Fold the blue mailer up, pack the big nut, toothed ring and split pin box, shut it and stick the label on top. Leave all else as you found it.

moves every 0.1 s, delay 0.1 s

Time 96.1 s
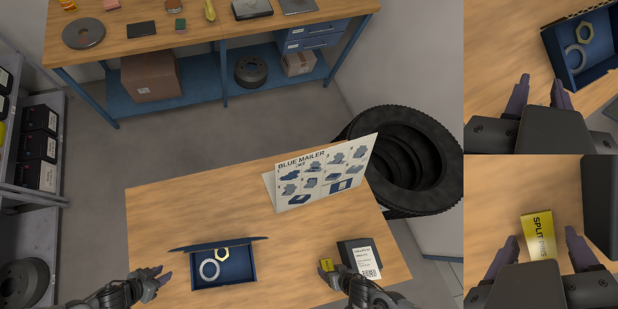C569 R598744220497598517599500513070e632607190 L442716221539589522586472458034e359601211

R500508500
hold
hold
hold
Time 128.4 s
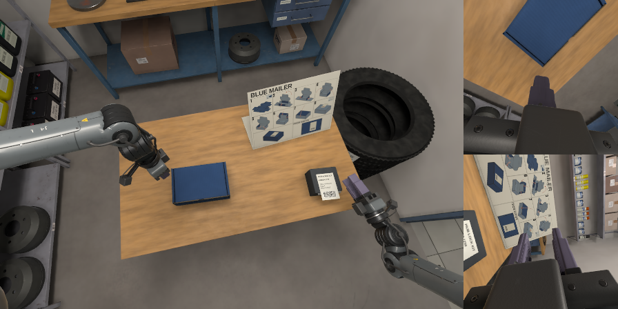C569 R606689301460509591496400508034e627613216 L443681300508599491565488425000e381579275

hold
R500500500
hold
B501502498
B501508488
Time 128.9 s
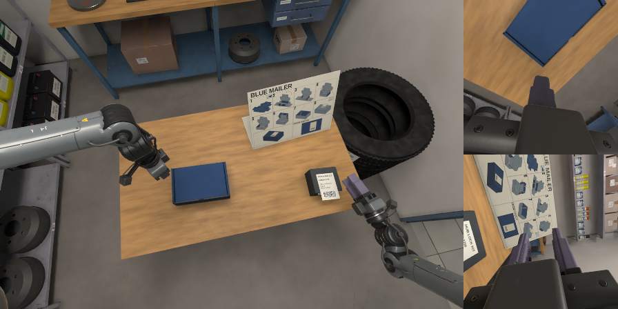C569 R606689301460509591496400508034e627612216 L443681300508599491565488425000e380579275

L499500500 B501517471
B502527454
B504535443
B504539438
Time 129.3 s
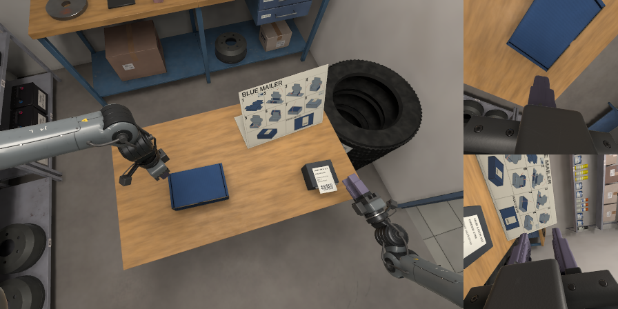C569 R606689301460509591496400508034e627612216 L443681300508599491565488425000e380579275

B504539438
B504534444
B503527456
B501517473
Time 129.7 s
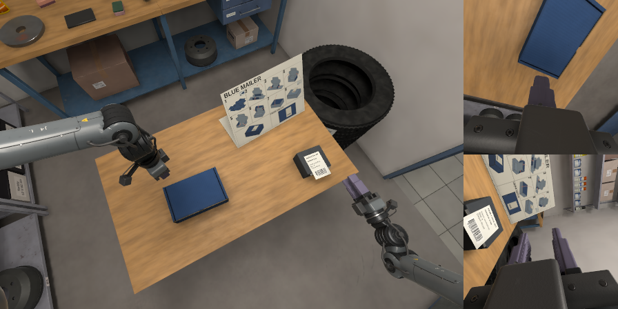C569 R606689301460509591496400508034e627612216 L443681300508599491565488425000e381579275

B500506489
hold
hold
hold
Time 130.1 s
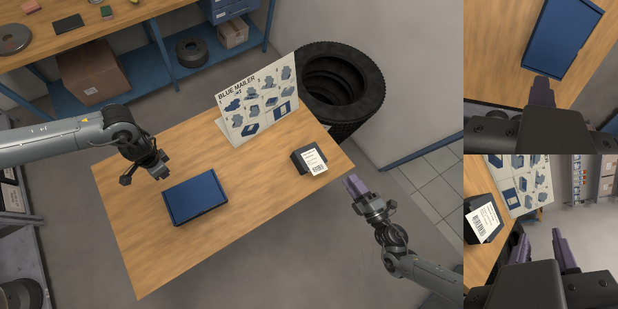C569 R606689301460509591496400508034e627612216 L443681300508599491565488425000e380579275

hold
hold
hold
R500504500e500504500 L500504500e500504500
R500511500e500511500 L500511500e500511500
